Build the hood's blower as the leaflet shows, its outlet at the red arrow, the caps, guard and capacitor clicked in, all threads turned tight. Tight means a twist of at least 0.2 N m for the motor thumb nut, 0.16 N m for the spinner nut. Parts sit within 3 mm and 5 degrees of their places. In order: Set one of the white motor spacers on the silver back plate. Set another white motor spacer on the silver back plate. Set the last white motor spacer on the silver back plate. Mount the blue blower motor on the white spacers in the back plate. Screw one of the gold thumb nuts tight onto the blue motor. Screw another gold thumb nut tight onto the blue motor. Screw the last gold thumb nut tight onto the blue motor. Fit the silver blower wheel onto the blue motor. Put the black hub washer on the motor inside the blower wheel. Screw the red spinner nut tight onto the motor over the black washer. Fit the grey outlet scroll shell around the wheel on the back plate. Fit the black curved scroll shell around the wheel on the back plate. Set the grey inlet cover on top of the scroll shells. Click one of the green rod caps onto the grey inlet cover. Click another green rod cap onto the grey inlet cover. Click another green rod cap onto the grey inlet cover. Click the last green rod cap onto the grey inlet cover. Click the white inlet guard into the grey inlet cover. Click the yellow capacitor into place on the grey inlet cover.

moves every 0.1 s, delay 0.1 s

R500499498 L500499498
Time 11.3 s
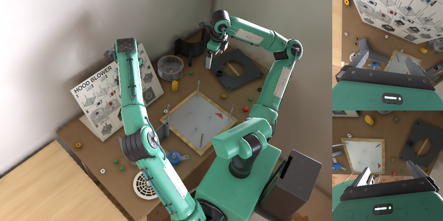C555 R557753505500600499556501583110e639740503 L464745458499600500555501583110e479712369

R500498499 L500498498
R501494499e499495500 L501495499e500497503
R501489498e500490500 L501490499e500491503
R501484498e499485501 L501485498e500487502
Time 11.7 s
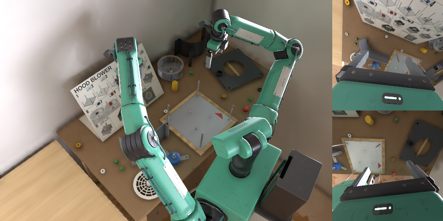C555 R557751505500600499556501583110e639738503 L464743458499600500555501583110e480710369

R500481498e499482501 L500481498e500484502
R500477499e498479500 L500476498e500482503
R500473499e498477500 L501473498e501482505
R500475498e498478500 L501476498e501482504
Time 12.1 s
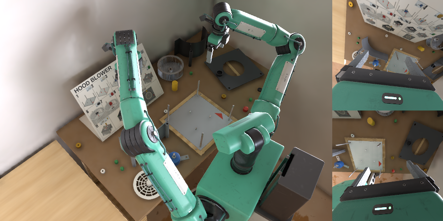C555 R557743505500600499556501583110e639731503 L464735458499600500555501583110e480704369

R500477498e499479500 L500478499e501481504
R500479498e499479501 L500479499e500481503
R501479499e499479501 L500479498e500481502
R501478499e499480500 L500478498e500481502
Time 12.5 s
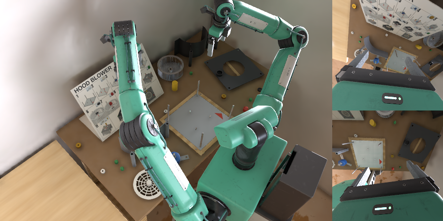C555 R557732505500600499556501583110e639719503 L464724458499600500555501583110e480692369

R500477498e499478500 L501477498e500481503
R500479498e499479500 L501479498e500481502
R500478498e499480500 L500479498e500482503
R500479498e499480501 L500479498e500482503
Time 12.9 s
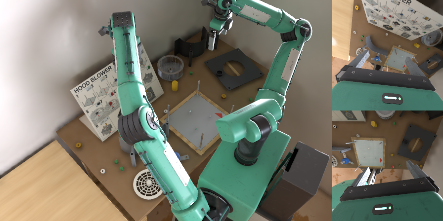C555 R557723505500600499556501583110e639710503 L464715458499600500555501583110e480683369

R501478498e499480501 L501479498e500481503
R501478499e499479500 L501478498e500481503
R500479499e499479500 L500479498e500481503
R500479498e499480501 L500480498e500482503
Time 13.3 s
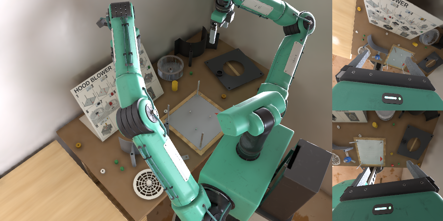C555 R557715505500600499556501583110e639703503 L464707458499600500555501583110e480676369

R500479498e499480501 L500479498e500482503
R501478498e499479500 L501478498e500482503
R501479498e499480500 L501479498e500482503
R500479498e499480501 L501479498e500482503
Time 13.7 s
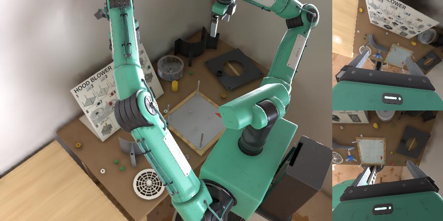C555 R557705505500600499556501583110e639692503 L464697458499600500555501583110e480665369

R500479498e499480501 L500479498e500482503
R500478498e499480500 L500479498e500482503
R501479498e499480500 L500480498e500482503
R501482498e500481501 L501482498e499482502
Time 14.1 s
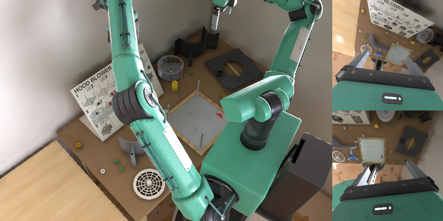C555 R557697505500600499556501583110e639685503 L464689458499600500555501583110e480658369

R500486498e501484502 L501486498e498483501
R500491499e500490501 L500492498e499490502
L500496498e500498503
hold
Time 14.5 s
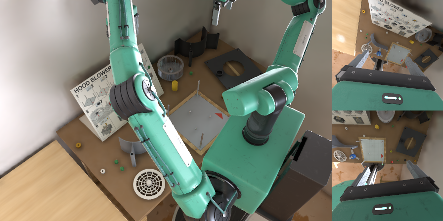C555 R557692505500600499555501583110e639678503 L464684458499600500555501583110e479651368

hold
hold
B500499500
B497491500
B491477500
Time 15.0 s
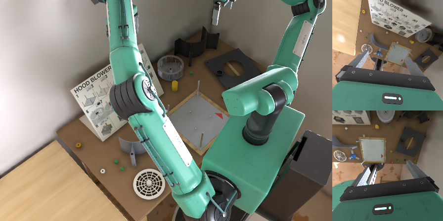C555 R557692505500600499556501583110e639678503 L464684458499600500555501583110e480651369

B486465500
B484459500
B484460500
B488470500
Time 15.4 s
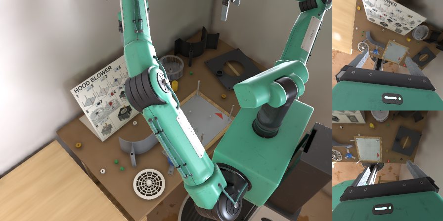C555 R571692515499600499556501583110e655679514 L479684468499600500555501583110e496651380

B494486500
L491500492
hold
hold
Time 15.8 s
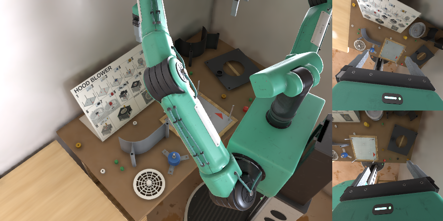C555 R575692518500600499555501583110e658677516 L482684471499600500555500584110e498651381

hold
hold
R502499499
hold
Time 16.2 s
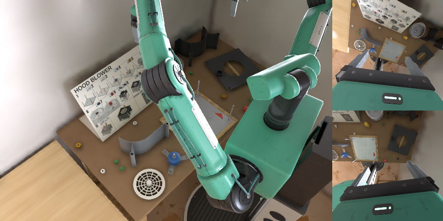C555 R576692519500600499556501583110e659679516 L484684472499600500555501583110e499651382

hold
hold
hold
Le494507504
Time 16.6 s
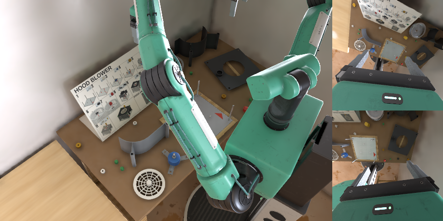C555 R575692518500600499555501583110e658678516 L482684471499600500555500584110e498651382

Le486513504
Le482517504
Le482519505
Le484520507
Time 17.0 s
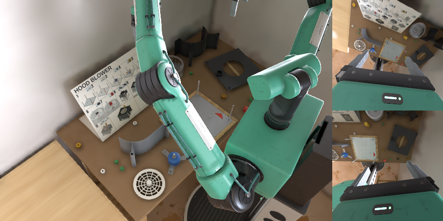C555 R576692518500600499556501583110e658678516 L483684471499600500555501583110e491657382

Le486520508
Le487520509
Le488521510
Le490521511
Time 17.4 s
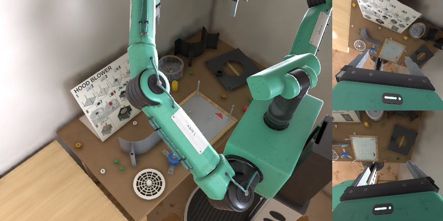C555 R576692518500600499556501583110e658678516 L483684471499600500555501583110e487663384

hold
hold
hold
L498518496500502500483e493503493
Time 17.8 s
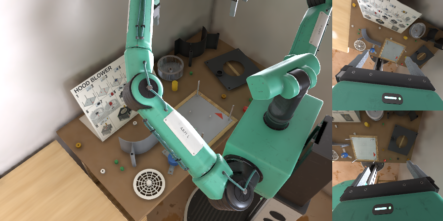C555 R575692518500600499555501583110e658678516 L483684471499600500555501584110e484668386

L494539493500503500465e485503483
L491549491500504500500e480510482
L491550492500504500477e479518487
L492551493500504499500e479522490
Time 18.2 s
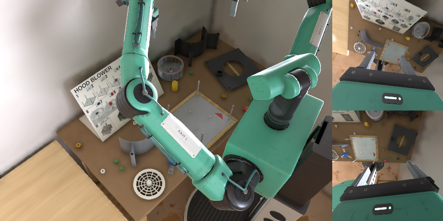C555 R575692518500600499556501583110e658678516 L480701469499600500559501581065e475672379

L493550493500504499483
L492551492500504500500
L492551492501504500500
L492551492501505500500e485524493
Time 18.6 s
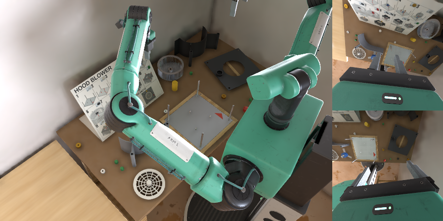C555 R576692518500600499556501583110e658678516 L476724467499600499564501577040e466683374

L491550492500505500500e488522495
L492550492500504500500e488525496
L492551492500504500500e488528496
L492551493500504500500e490527497
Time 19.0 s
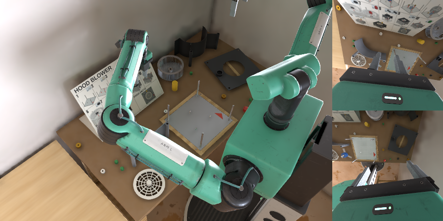C555 R576692518500600499556501583110e658679516 L472747464499600500569501572040e461693371

L491551492500504500500e491527497
L492550492501504500500e492526497
L492550492501504500500e493527498
L491550493500504500500e495527499
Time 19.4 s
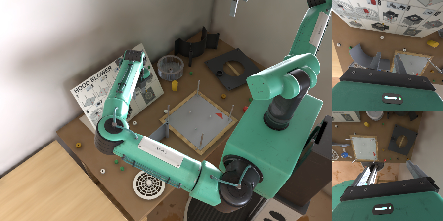C555 R576692518500600499556501583110e658679516 L468770462499600500573501568040e457704370

L492551493500504500500
L492551493500504500500
L492550493501504500500
L492548493501504500500e499526502
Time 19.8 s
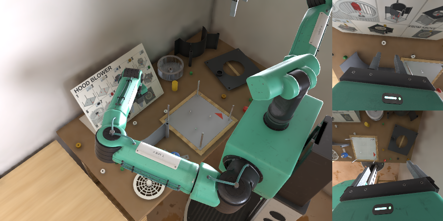C555 R576692518500600499556501583110e658679516 L465790460500600499577501564040e456714369

L493543493500504500500
L496525496
hold
hold
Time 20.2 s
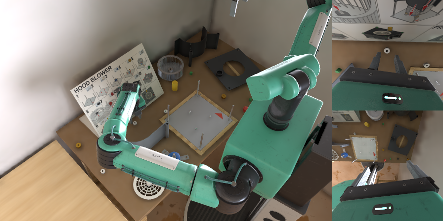C555 R576692518500600499556501583110e658679516 L461808458500600499580500560040e455724369

hold
L500499498
hold
L500499498
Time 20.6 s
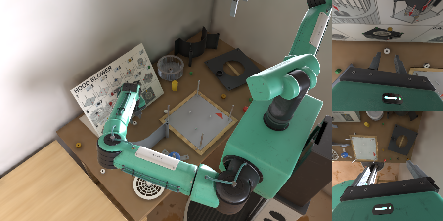C555 R576692518500600499556501583110e658679516 L461808458500600499580500560040e455724369

L501498497
hold
hold
hold
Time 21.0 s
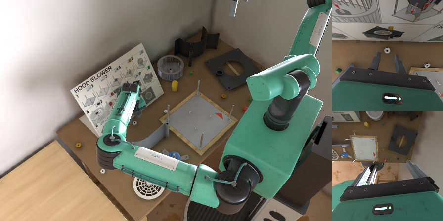C555 R576692518500600499556501583110e658679516 L462807457500600499580500560040e455723369

L499507500
L498514501
L498518500
L498517500
